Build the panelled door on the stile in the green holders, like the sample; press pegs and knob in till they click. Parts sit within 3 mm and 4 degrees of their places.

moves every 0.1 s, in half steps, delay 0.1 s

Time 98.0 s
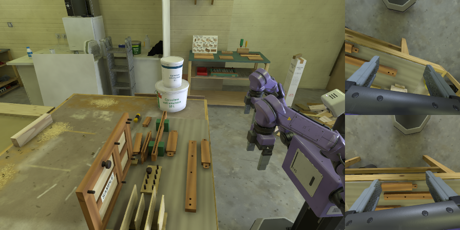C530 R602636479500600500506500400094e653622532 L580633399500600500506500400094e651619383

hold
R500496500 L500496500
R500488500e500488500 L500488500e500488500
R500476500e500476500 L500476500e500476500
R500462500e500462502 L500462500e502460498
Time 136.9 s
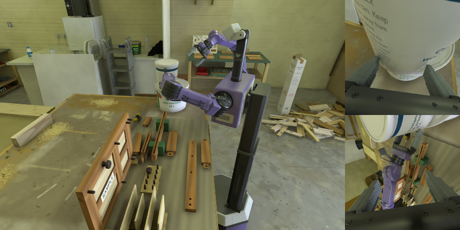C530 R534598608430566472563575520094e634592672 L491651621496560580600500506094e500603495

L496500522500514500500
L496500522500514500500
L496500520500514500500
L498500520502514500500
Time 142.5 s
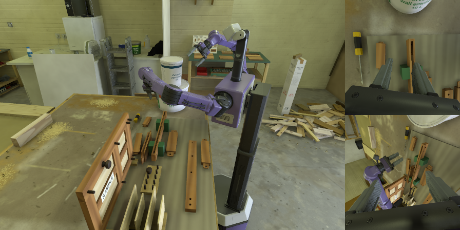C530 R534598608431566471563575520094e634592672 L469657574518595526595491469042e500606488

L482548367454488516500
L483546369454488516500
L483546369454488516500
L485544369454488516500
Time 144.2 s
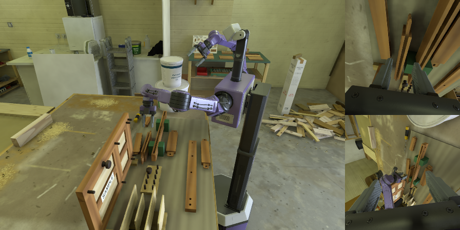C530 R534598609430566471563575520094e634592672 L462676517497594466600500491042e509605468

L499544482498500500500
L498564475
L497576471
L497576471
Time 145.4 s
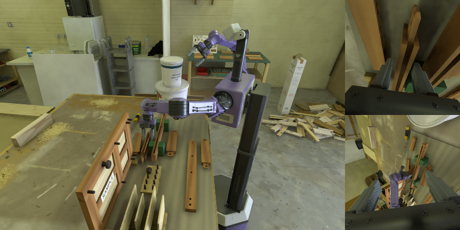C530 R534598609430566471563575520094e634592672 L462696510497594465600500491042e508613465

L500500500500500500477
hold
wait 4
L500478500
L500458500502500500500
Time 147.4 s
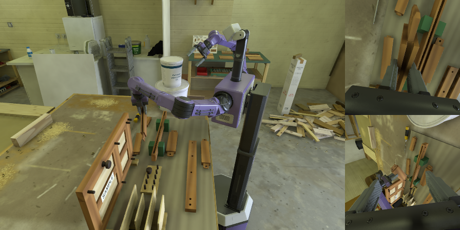C530 R534598608430566471563575520094e634592672 L455655530509597523600491501024e512610461

L529412617548498495500
L537418619547500497500
L545430618547502497500
L550440617549502499500
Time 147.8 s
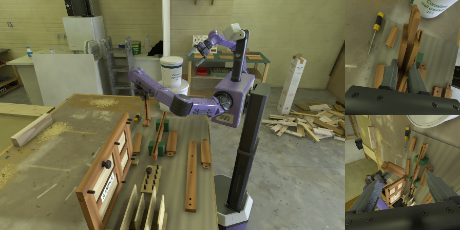C530 R534598609431566472563575520094e634592672 L459640549511587549599487499024e511609464

L555456610549502501500
L562472603548504503500
L569492590548504505500
L573510577548504507500
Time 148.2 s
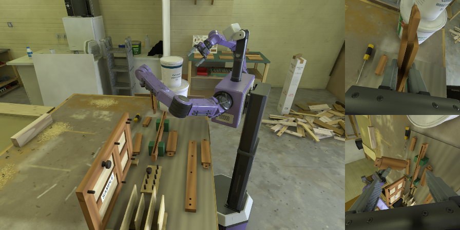C530 R534598609431566471563575520094e634592672 L468631568512570571599489494024e510611463

L573532556547502509500
L572546538545502510500
L558552517539500507500
L542550506531500506500
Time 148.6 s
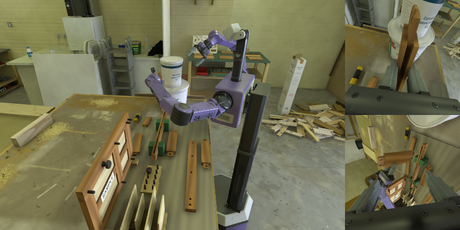C530 R534598609431566471563575520094e634592672 L480635580511548587599496490024e512619458

L525550498520500504500
L513548498
L506534499
L502518500
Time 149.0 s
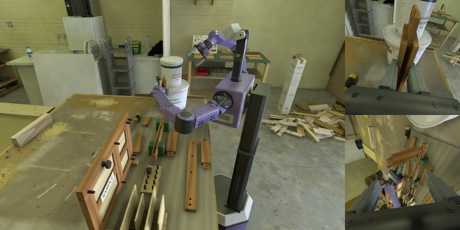C530 R534598608431566471563575520094e634592672 L485644580509536593599500490024e515626453

hold
hold
hold
hold
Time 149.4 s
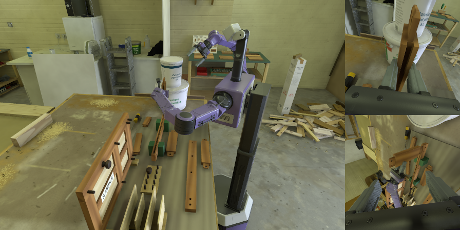C530 R534598609431566471563575520094e634592672 L485646580509536593599500490024e515627453

L500498498502500498500
L500498498504500499500
L500502498
L502506498
L502510500
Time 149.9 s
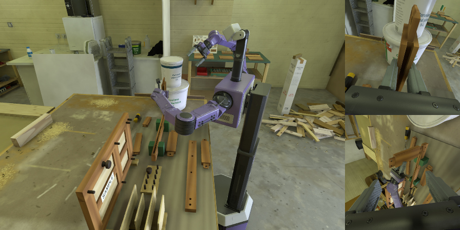C530 R534598609431566471563575520094e634592672 L485646580510535593599500490024e515627453

L502512500
L500514500
L500514500
L500514500
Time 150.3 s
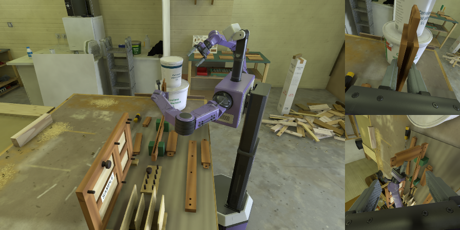C530 R534598609431566471563575520094e634592672 L485649580509534593599500490024e515628453

L502512498
L502512498
L502512500
L500514500
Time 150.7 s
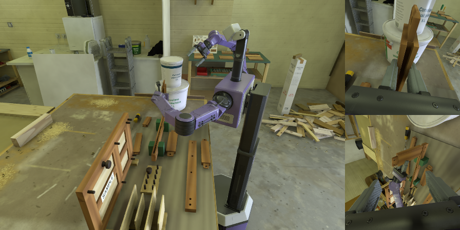C530 R534598609431566471563575520094e634592672 L485651580509534593599500490024e515628453

L500514500
L500514500
L502512500
L502512500
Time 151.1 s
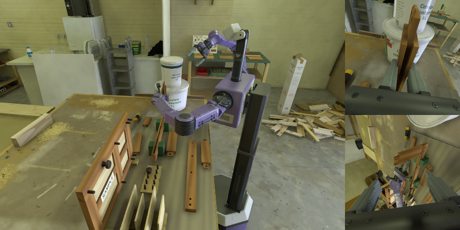C530 R534598609431566471563575520094e634592672 L485654580509534593599500490024e515628453

L502512498
L500512498
L500510500
hold
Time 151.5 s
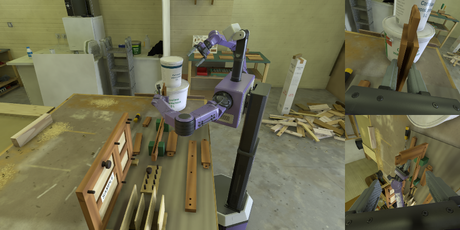C530 R534598609431566471563575520094e634592672 L485656580510534593599500490024e515629453

hold
L500502500
hold
hold
L500500500
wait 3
L500500500500500500514
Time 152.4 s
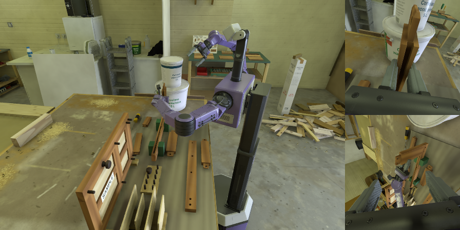C530 R534598609430566471563575520094e634592672 L485656580509534593599500490024e515629453

hold
hold
hold
L501498496
L500494480
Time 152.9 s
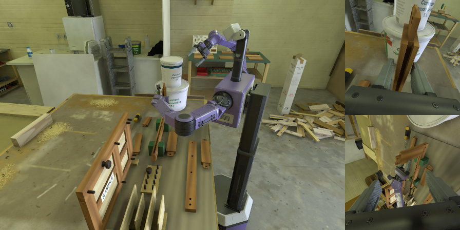C530 R534598609430566471563575520094e634592672 L485656580510534593599500490038e515629453

L497486461
L494480444500498498500
L490478431499494494500
L483480416498484487500
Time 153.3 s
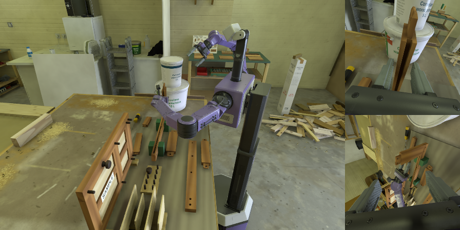C530 R534598609431566471563575520094e634592672 L484655575509534593600500490038e519631449

L475486402496474479500
L469492393494466475500
L466498386495464471497
L464502384495462471500
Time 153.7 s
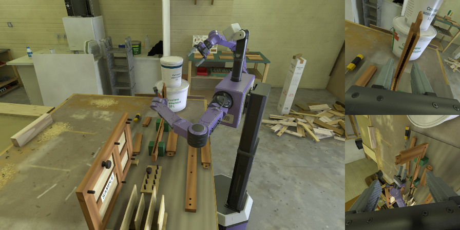C530 R534598609431566471563575520094e634592672 L481652559501535594599490503038e532638441

L466506384496462469500e584526473
L468508384496462469500
L470508385496464469500
L470508385495464471500
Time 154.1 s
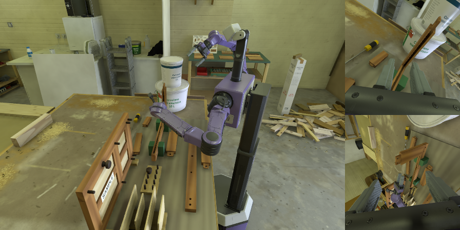C530 R534598608431566471563575520094e634592672 L475652540487539591593473525035e546643436

L472510387495462471500
L474510387495462471500
L479510390495462471500
L481508391497462471500e552488495
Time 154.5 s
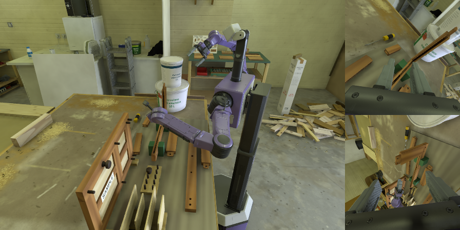C530 R534598608431566471563575520094e634592672 L470654520474544586579459545035e557645434

L483510393497462471500
L485510394497462471500
L487510396497462471500
L491512397497462471500
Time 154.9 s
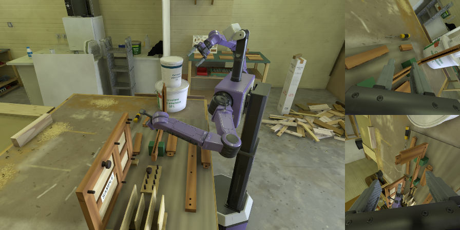C530 R534598608431566471563575520094e634592672 L467655502464551578559448561035e566644434

L492512399497462473500
L494512399495460473500
L496512402495460473500e529474499
L500512402497460473500e522470500
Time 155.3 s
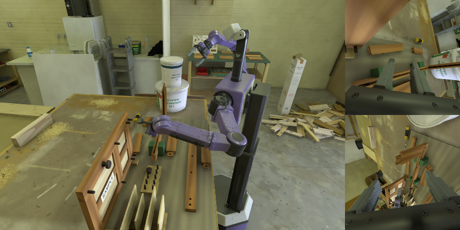C530 R534598608431566471563575520094e634592672 L466657484456558568535441573035e571642434

L501512405497462473500e520468500
L503512405497462473500
L505512405497462473500
L507514406495460473500
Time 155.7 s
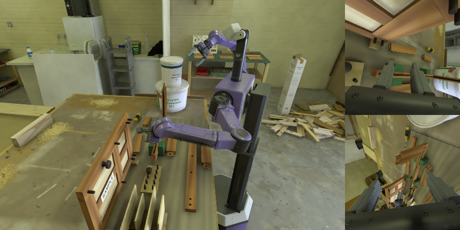C530 R534598609430566471563575520094e634592672 L466659468452567557507439579035e575637434

L511514408495460473500
L512514411495460473500
L514514411495460473500
L516514411495460473500e500462502
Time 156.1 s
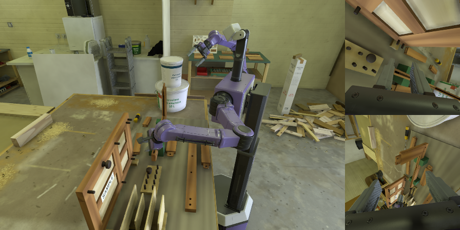C530 R534598609430566471563575520094e634592672 L468662452452576544479442578035e577632434

L518514414495460473500e500462502
L520514414494462475500e498466502
L521514416494462475500e495464503
L524516415495462473500
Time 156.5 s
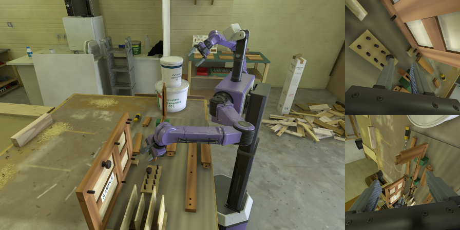C530 R534598608430566471563575520094e634592672 L471664437456584531453449572035e577626434

L527516418495460473500
L527514420495460473500
L531516420493460472500
L531516418493462472500
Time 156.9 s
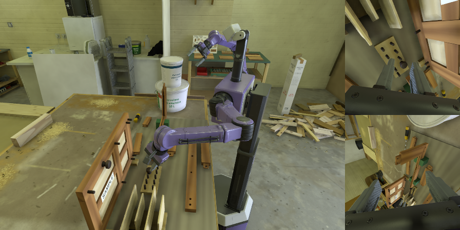C530 R534598609430566471563575520094e634592672 L475667423464591519430460559035e575621435

L533518419493462472500
L535518419495462473500
L536518417495462473500
L538516415493462472500
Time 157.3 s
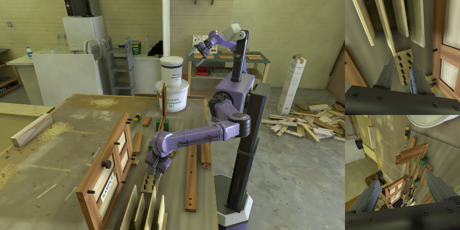C530 R534598609430566471563575520094e634592672 L480669411475596510415473545035e571617435

L536516413493462472500
L535516409493464472500e442486504
L531516410494468475500e432492504
L522512425495474481500
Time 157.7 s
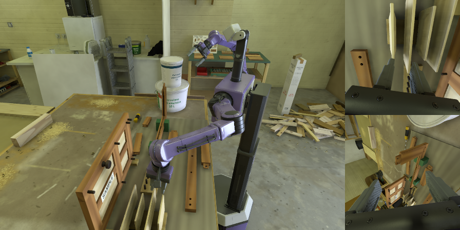C530 R534598609430566471563575520094e634592672 L487673394491600503403491522035e564614435

L512508443498482487500
L506504469
hold
hold
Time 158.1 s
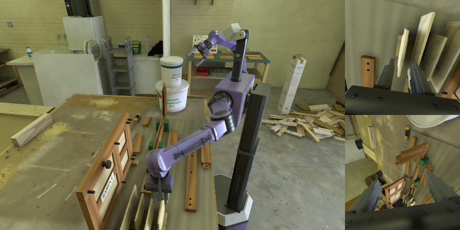C530 R534598608431566471563575520094e634592672 L489674383500600501401500510035e554615436

L502498498498500500500
L500500500
L500500500
hold
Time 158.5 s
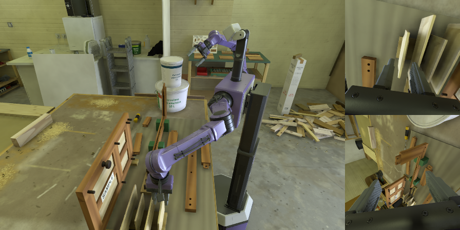C530 R534598609430566471563575520094e634592672 L490674383500600501400500510035e554615436

L500510500
L498526500
L498550500
L498570500
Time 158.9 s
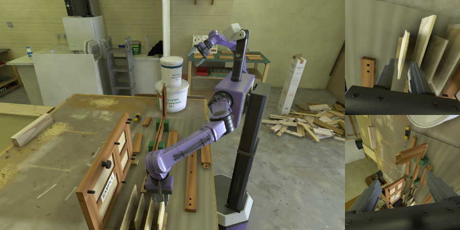C530 R534598609431566471563575520094e634592672 L490675383500600500400500510035e554615436

L498580500498502500500
L498578502
L500566502
L502550502
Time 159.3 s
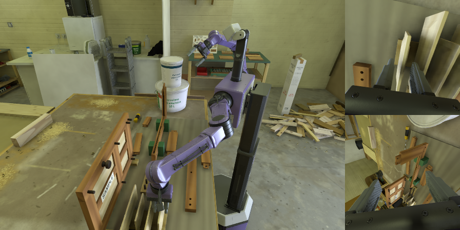C530 R534598608431566471563575520094e634592672 L489689383501600500401501511035e553621435

L502532500
hold
L500506500
L500502500500500500465
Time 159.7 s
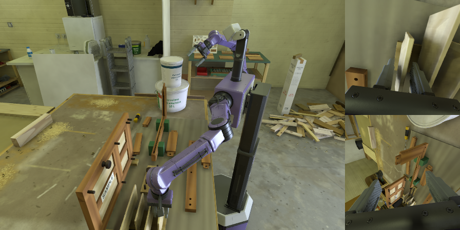C530 R534598608431566471563575520094e634592672 L489695383500600500401500511035e553623435

hold
hold
hold
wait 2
L500478500
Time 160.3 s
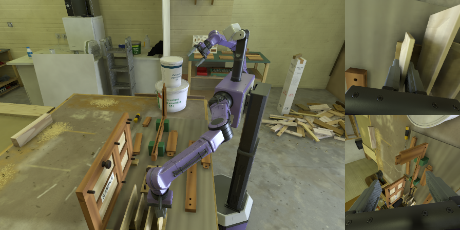C530 R534598609430566471563575520094e634592672 L489696383500600500401500511016e553624435

L500458502
L502442509500498500500
L504442523502498500500e518464503
L507460560505494497500e534460504
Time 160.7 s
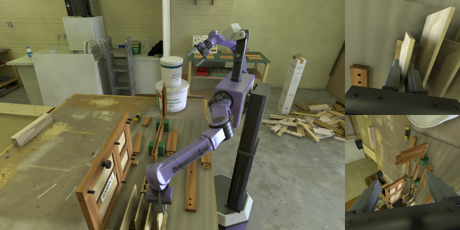C530 R534598608431566472563575520094e634592672 L489689383500600500401500510016e554621435

L511480598507492493500e548466503
L511494628508492491500e557474502
L513498641510490492500e552478503
L510498644509492494500e544480504
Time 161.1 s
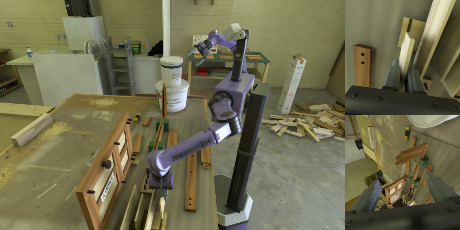C530 R534598608431566472563575520094e634592672 L491686399504600503400503506016e561615435

L510494644509492494500
L506490645507492493500
L504488645507492493500
L502484645507494495500
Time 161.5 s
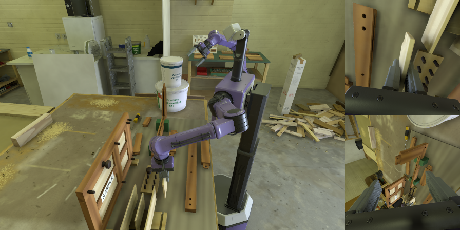C530 R534598608431566472563575520094e634592672 L492685424507600507400507501016e568612436

L502482643507496497500e506494503
L500478642505496497500e496498501
L498478642505496497500e486502499
L496476642e476512496
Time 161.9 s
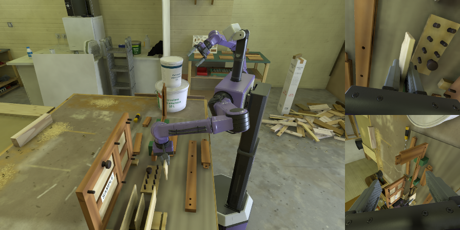C530 R534598608431566472563575520094e634592672 L492682444509599510400509499016e570612436

L494474641e466512496
L492474641e454516496
L492472641e442518497
L490472641e429522499
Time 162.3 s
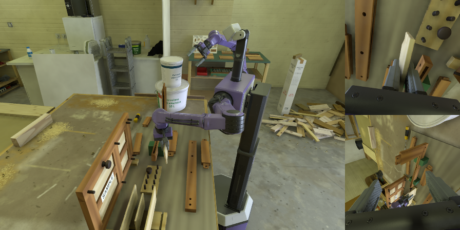C530 R534598608431566472563575520094e634592672 L491677471510599510400510498016e565613436

L488472640500502502500
L489474638
L487474638497504504500
L487476638497504504500
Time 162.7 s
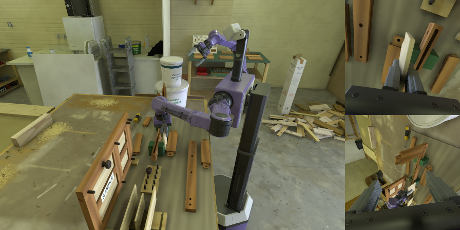C530 R534598609430566472563575520094e634592672 L489673495509599509400509499016e551618436

L487478640497506506500
L487480640497506506500
L485482640495506505500
L485484640495508507500e366562599
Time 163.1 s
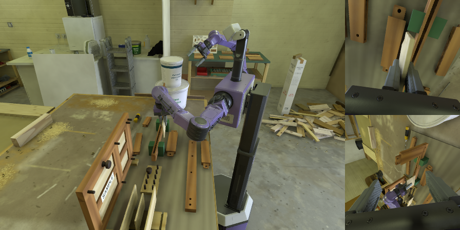C530 R534598608430566472563575520094e634592672 L487670515507600507400507502016e530627442

L485488640495508507500
L485494640494510509500
L485502636493510507500
L489514616495508507500
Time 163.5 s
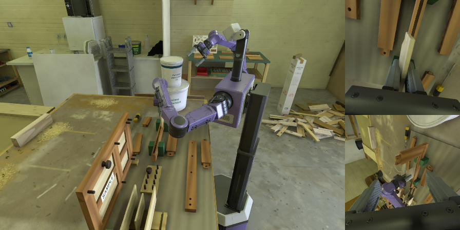C530 R534598608431566472563575520094e634592672 L484668539504600503400503506016e508637461

L494526590495506505500
L497538558
L500542535
L501532516
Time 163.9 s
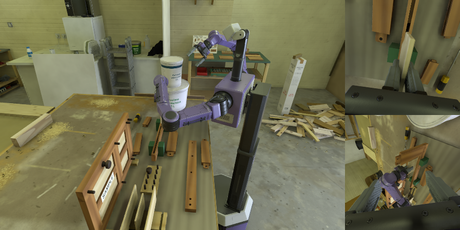C530 R534598609430566472563575520094e634592672 L483672557500600499400501510016e499639477

hold
L500506500
hold
hold
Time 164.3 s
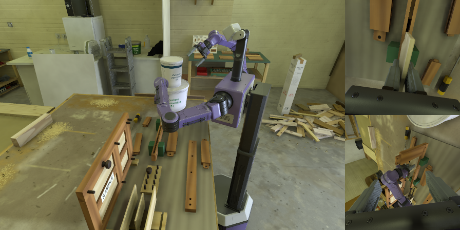C530 R534598608431566471563575520094e634592672 L483675558500600500400500510016e498641478

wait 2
L500498500502500500500
L500500498
L500506498
L500510498
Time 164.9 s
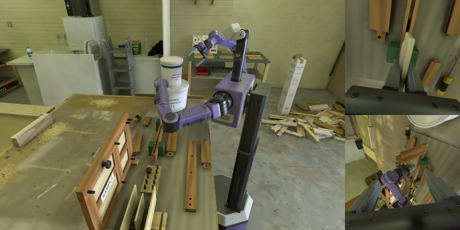C530 R534598609431566471563575520094e634592672 L483675558500600500400500510016e498641478

L500514500
L500514500
L500512502
L501506506
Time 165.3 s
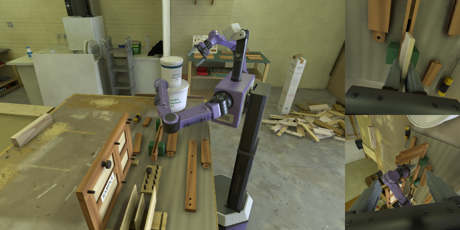C530 R534598609431566471563575520094e634592672 L483677557500600500400500510016e499642477

L502504513
L501502514
L501500514
L501500514
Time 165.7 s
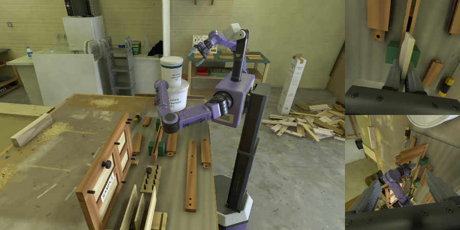C530 R534598608430566471563575520094e634592672 L483678559500600500400500510016e498643479

L502502511
L501506506
L502506502
hold
